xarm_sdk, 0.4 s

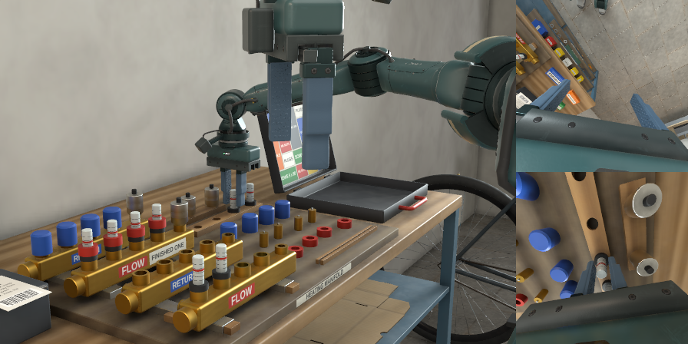R 411 -648 59, 0 0 -100, 71 -70 0, 24. L 504 230 362, 0 0 -100, 0 100 0, 110. Base. Camera 660 817 480, -20 -95 -24, -98 20 0
right.set_servo_cartesian([410.8, -647.8, 58.7, -179.9, 0.0, 45.2])
right.set_gripper_position(187)
left.set_servo_cartesian([504.3, 230.2, 362.1, -180.0, 0.0, -179.9])
left.set_gripper_position(850)
base.move(0.0, 0.0, 0.0)

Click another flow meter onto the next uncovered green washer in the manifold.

right.set_servo_cartesian([410.8, -647.8, 52.7, -180.0, -0.1, 45.2])
left.set_servo_cartesian([504.3, 230.3, 362.0, -180.0, 0.0, -179.9])
